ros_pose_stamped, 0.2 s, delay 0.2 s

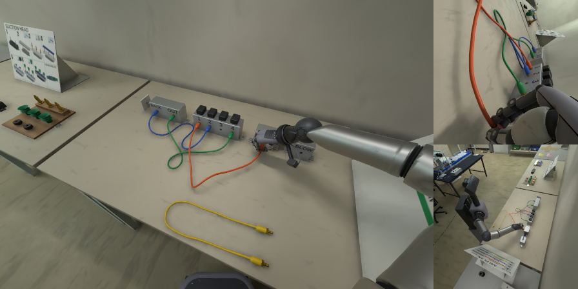R 539 -164 897, 27 -6 -96, 41 91 6, 7, tips 14 27 106, 20 43 106, 6 48 106, -8 36 48. Base. Head 0 49. Camera 128 -1 1385, 66 0 -75, 0 -100 0
pose: {position: {x: 0.5386, y: -0.1643, z: 0.8968}, orientation: {x: 0.213, y: 0.967, z: 0.000, w: 0.142}}
gripper: {position: 0.0066}
thumb: {thumb_x: 0.0140, thumb_y: 0.0267, thumb_z: 0.1055}
index: {index_x: 0.0203, index_y: 0.0434, index_z: 0.1057}
middle: {middle_x: 0.0058, middle_y: 0.0485, middle_z: 0.1064}
ring: {ring_x: -0.0082, ring_y: 0.0359, ring_z: 0.0481}
base: {forward: 0.0000, left: 0.0000, turn_left: 0.000}
head: {pan: 0.002, tilt: 0.850}

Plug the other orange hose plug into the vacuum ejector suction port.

pose: {position: {x: 0.5465, y: -0.1692, z: 0.8965}, orientation: {x: 0.214, y: 0.966, z: 0.000, w: 0.143}}
gripper: {position: 0.0000}
thumb: {thumb_x: 0.0161, thumb_y: 0.0588, thumb_z: 0.0905}
index: {index_x: 0.0163, index_y: 0.0284, index_z: 0.0987}
middle: {middle_x: 0.0038, middle_y: 0.0313, middle_z: 0.0972}
ring: {ring_x: -0.0082, ring_y: 0.0359, ring_z: 0.0479}
base: {forward: 0.0000, left: 0.0001, turn_left: 0.000}
head: {pan: 0.003, tilt: 0.850}
